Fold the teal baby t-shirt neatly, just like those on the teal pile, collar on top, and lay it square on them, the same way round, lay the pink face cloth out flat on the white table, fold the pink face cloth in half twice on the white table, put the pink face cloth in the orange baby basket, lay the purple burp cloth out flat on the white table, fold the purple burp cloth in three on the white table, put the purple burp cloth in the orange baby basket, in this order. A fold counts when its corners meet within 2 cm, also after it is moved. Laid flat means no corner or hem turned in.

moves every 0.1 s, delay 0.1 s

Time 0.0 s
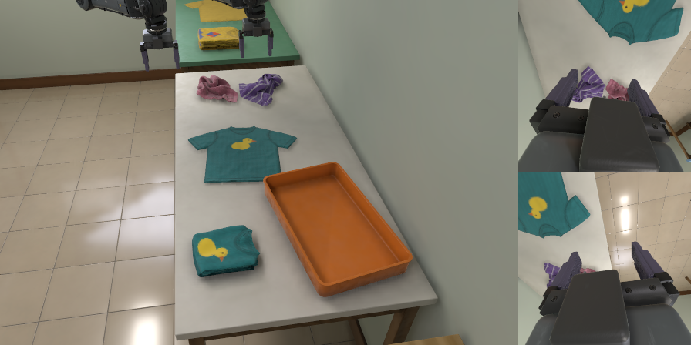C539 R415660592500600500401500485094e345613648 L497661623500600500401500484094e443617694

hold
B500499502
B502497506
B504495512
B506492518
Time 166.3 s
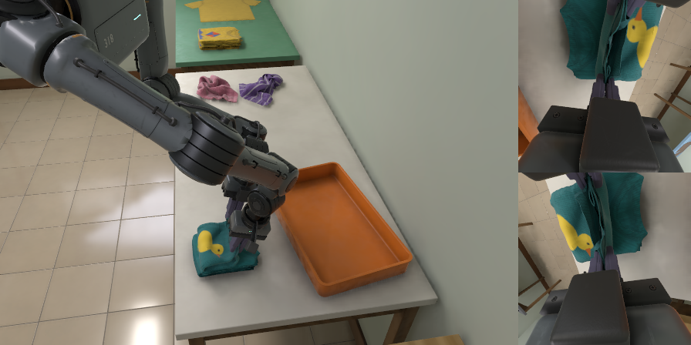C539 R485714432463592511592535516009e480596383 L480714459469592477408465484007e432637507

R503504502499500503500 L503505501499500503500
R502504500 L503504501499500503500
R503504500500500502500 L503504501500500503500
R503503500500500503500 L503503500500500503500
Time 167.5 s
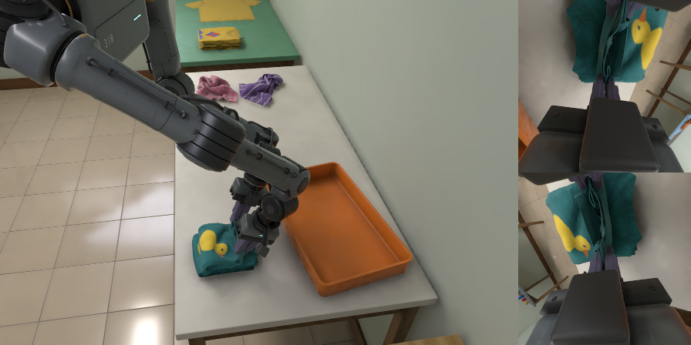C539 R488717433455589510589544516009e480599395 L483717459461589475411456485007e442636506

Le505500504
L500500500e512500511
Le517500516
Le518499518
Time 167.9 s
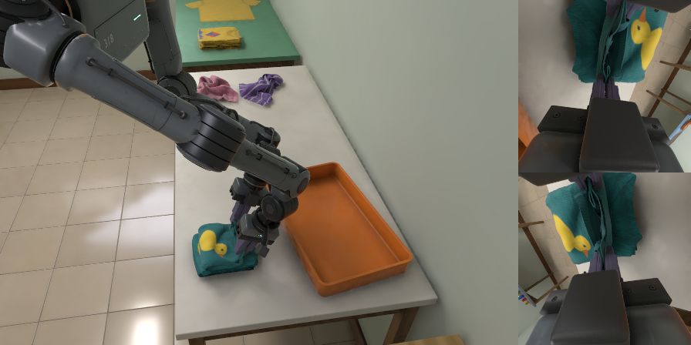C539 R488717433455589510589544516009e480599395 L483717459461589475411456484007e445636508

Le518498518
Le518498518
Le518497518
Le518496518
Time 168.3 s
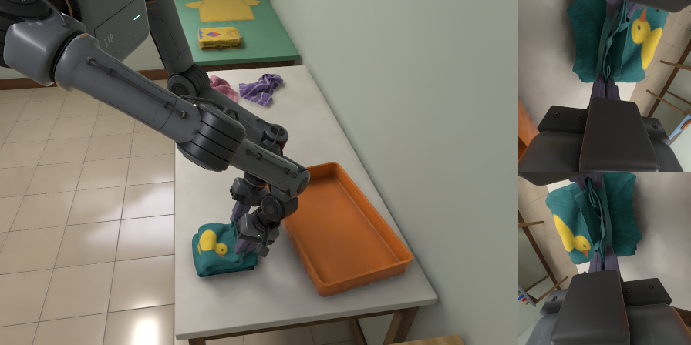C539 R488717433455589510589544516009e480599395 L483717459461589476411457484007e452636516

Le519494517
Le519494516
Le519493514
Le520492513
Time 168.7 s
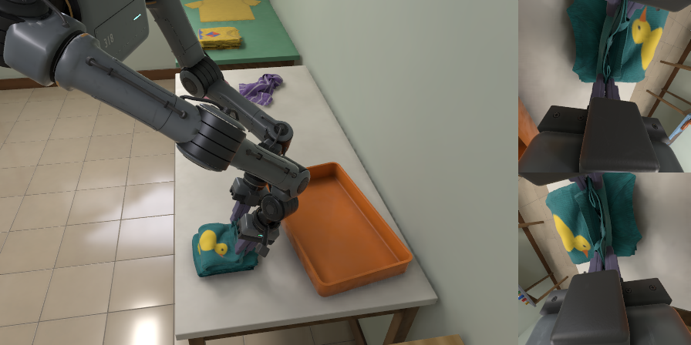C539 R488717433455589510589543516009e480599395 L484717459461589475411457485007e460634524

Le520490512
Le520490511
Le521489510
Le521488509
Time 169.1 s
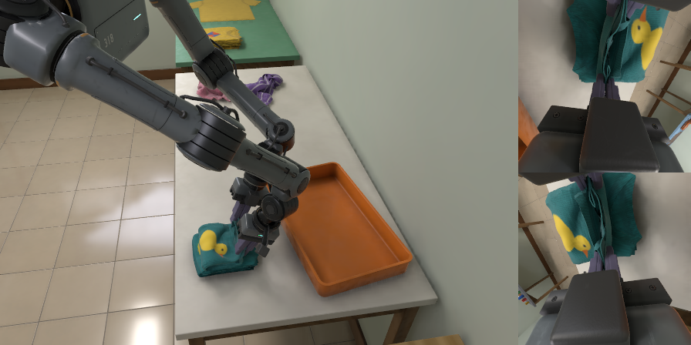C539 R488717433455589510589543516009e480599395 L483717459461589475411456485007e468630530

Le521487507
Le521487505
Le520486504
Le520485503
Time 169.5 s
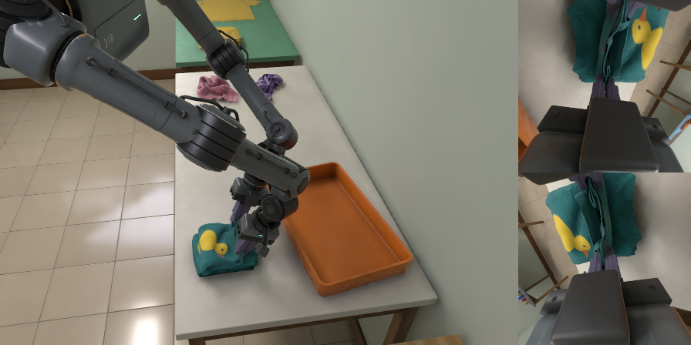C539 R488717433455589510589543516009e480599395 L484717459461589475411456484007e477624533

Le520484501
R500500500500500500518 L500500500500500500520e519484500
Le512490499
L501500501
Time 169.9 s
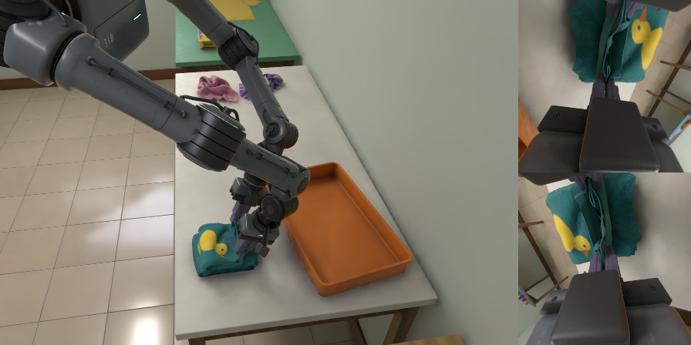C539 R488717433455589510589543516009e480599395 L483717459461589475411457484007e486617534

R500500500
hold
hold
hold
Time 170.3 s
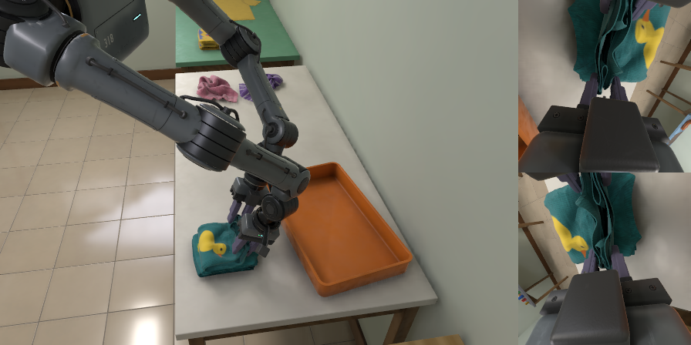C539 R488717433455589510589543516027e480599395 L484717460461589475411457484027e487616534

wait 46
R501500500 L501500500
hold
R501500500
R501500500 L501500500
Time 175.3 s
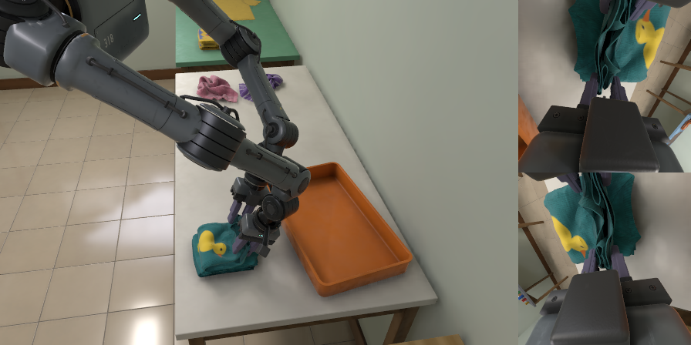C539 R489717433455589510589543516027e480599396 L484717459461589475411456485027e487616534

R502500501 L503499500
R504500501 L504499501
R507499501 L506498501
R508497502 L509498502
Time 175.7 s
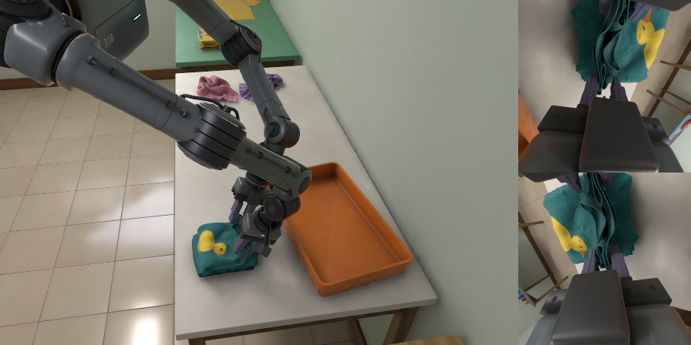C539 R490717433455589510589543516027e480599398 L485717460461589475411456485027e488616534

R510496502 L511497502
R512496502 L511496502
R513496502 L512496502
R513496502 L513496502
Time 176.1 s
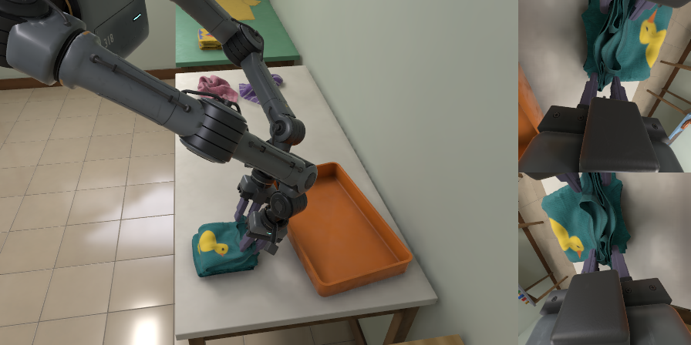C539 R494715434455589510589544516027e481599401 L489716460461589475411456485027e489615533

R513495503 L513495502
R512495502 L512494502
R511495502 L511494502
R510494502 L510494501
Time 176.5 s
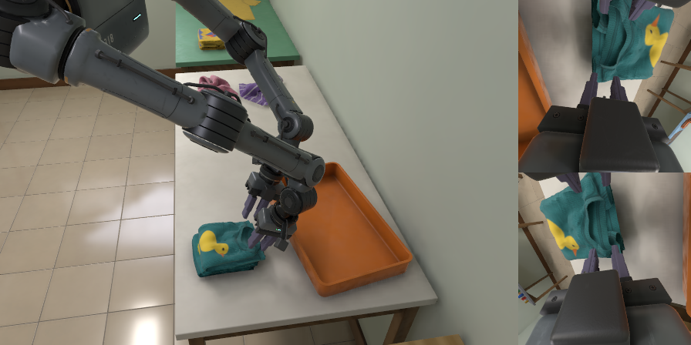C539 R500713435455589510589543516027e481599407 L495713462461589475411456484027e491613532

R508494501500500498500 L509493502501500498500
R508493501500500496500 L509492502501500496500
R509490501501500495500 L509491501501500495500
R510488502501500494500 L509490502501500494500
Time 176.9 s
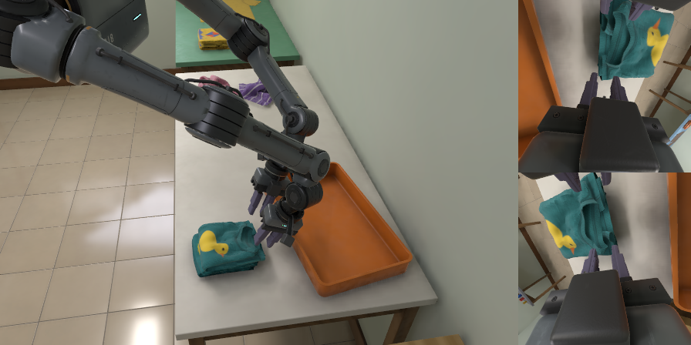C539 R504711435457590510590541516027e482596407 L499710462463590476410459484027e493611533

R509487501501500494500 L509487501501500494500
R508486501501500494500 L508486501501500494500
R507485501501500494500 L507485501501500494500
R507483502502500494500 L507484502501500494500e507489510
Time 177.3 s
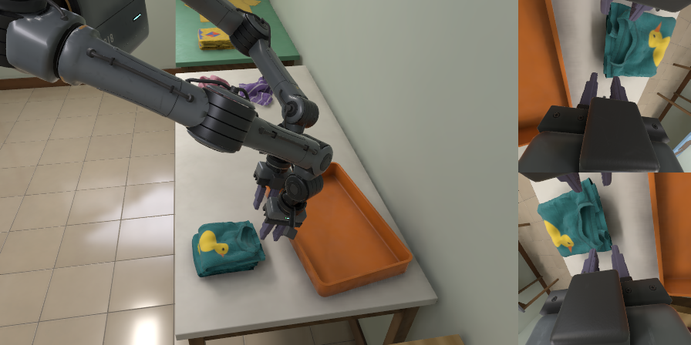C539 R508705436466593511593532516027e485591396 L503705463472593477407468484027e494608538

R507482502502500494500 L507483502501500495500e508487509
R507483501501500495500 L507482501501500495500
R504489500500500497500 L503489501
L500496500500500499500
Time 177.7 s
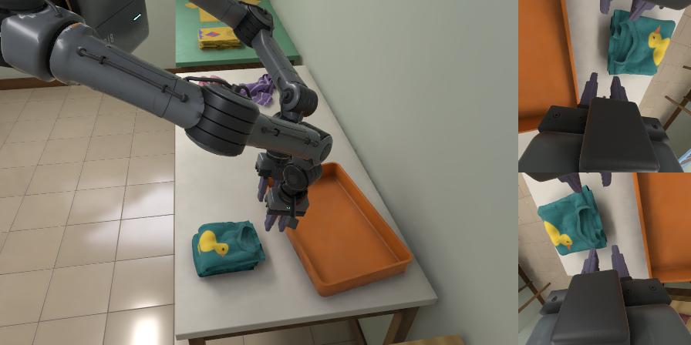C539 R511697437474596513596523517027e486585387 L506697463480596479404476483027e497604542

hold
L500501500
R500500500500500500473 L500501500500500500473
R496502500500500499500 L496502499501500499500
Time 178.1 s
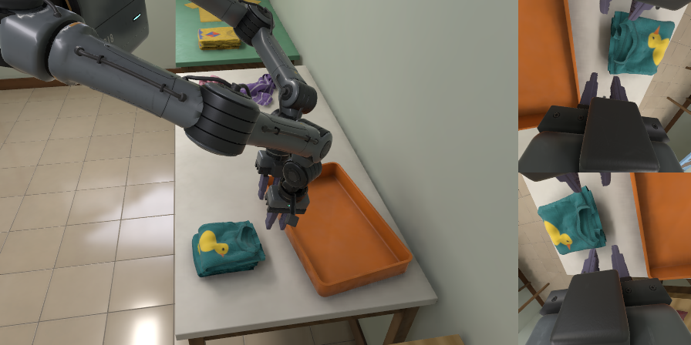C539 R511696437475596513596522517027e486585386 L506696463481596479404477483027e497604543

R492504499501499498500 L491504498501500498500
R489506498501499497500 L487506497501499497500
R488507498500499496500 L487507498501498496500
R486508498500498495500 L485508497501498495500
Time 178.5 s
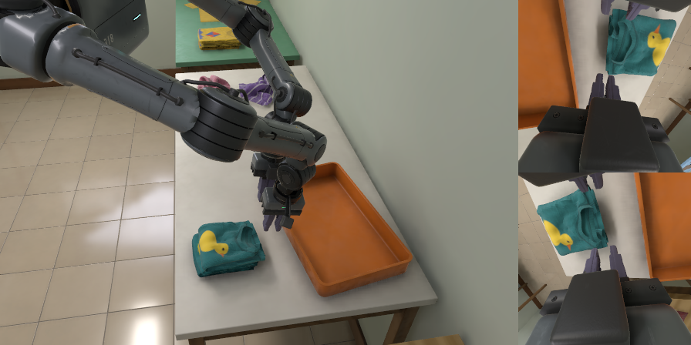C539 R508698436478597514596520518014e485585382 L503698463484597480404480482001e495605543

R485510497501498494500 L482510497502499494500
R483513496501498493500e493503484 L481512496503498493500
R482515495500497492500 L480514495503497493500
R483516496500497492500 L480516496503498493500
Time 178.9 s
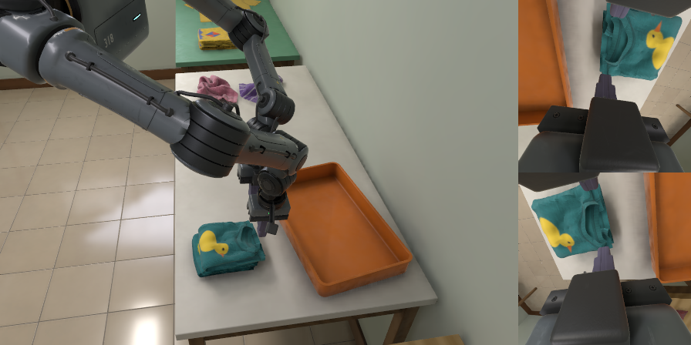C539 R502702435486598514597511521000e482587376 L496702461493598483403490479000e492609543

R483517496501498492500 L481518496503498493500
R484519496 L483520497502499495500
R486521496 L484521497
R491520497 L490519499
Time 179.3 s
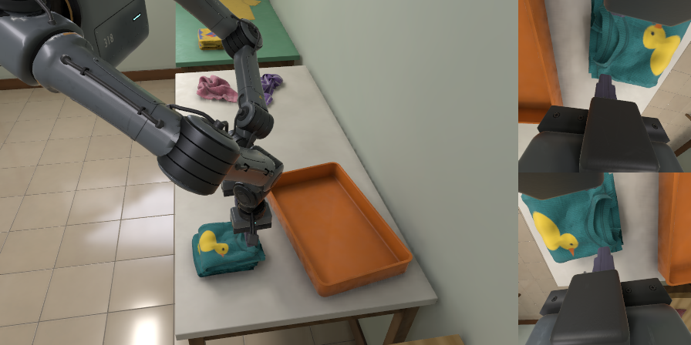C539 R494710433496599514597500524000e478591371 L487710459503599487403500476000e488614540

R494517498 L494516499
R497514499 L497513499e499502496
R499512500 L498511500
R500509500 L500509500
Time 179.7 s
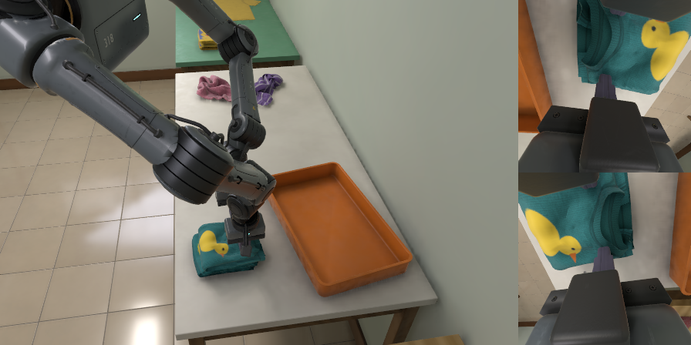C539 R491718432496599514597500524000e476596372 L484718459503599487403500476000e486617538

R500507500 L500507500
R499506500 L499505500
R500505500 L499504500
R500504500 L500504500
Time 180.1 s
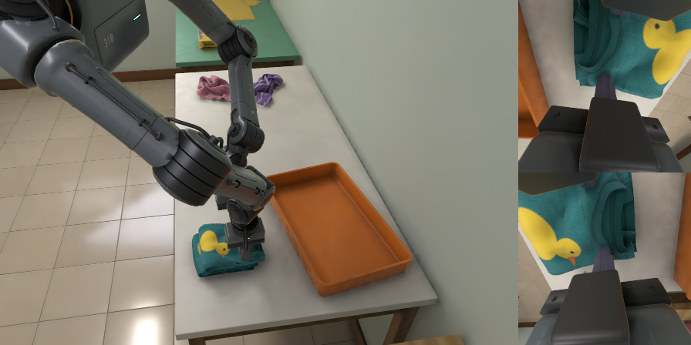C539 R491721432496599514597500524000e475598374 L484721459503599487403500476000e485618537

R500503500
L500501500
hold
hold
